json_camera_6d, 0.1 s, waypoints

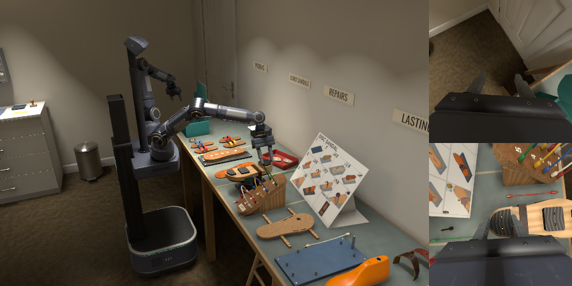R 269 90 1703, 20 98 -4, -94 18 -30, 47. L -307 -354 2685, 18 59 78, 96 7 -27, 65. Base. Camera 1759, -4 -91 -40
{"right": {"position": [0.269, 0.090, 1.703], "rotation": [0.287, -0.093, -0.953, -0.937, 0.180, -0.300], "gripper": 0.047}, "left": {"position": [-0.307, -0.354, 2.685], "rotation": [0.219, -0.801, 0.557, 0.959, 0.072, -0.273], "gripper": 0.065}, "base": [0.000, 0.000, 0.000]}

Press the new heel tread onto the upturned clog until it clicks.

{"right": {"position": [0.269, 0.090, 1.703], "rotation": [0.295, -0.092, -0.951, -0.935, 0.176, -0.307], "gripper": 0.064}, "left": {"position": [-0.307, -0.354, 2.685], "rotation": [0.225, -0.801, 0.555, 0.958, 0.078, -0.275], "gripper": 0.065}, "base": [0.000, 0.000, 0.000]}
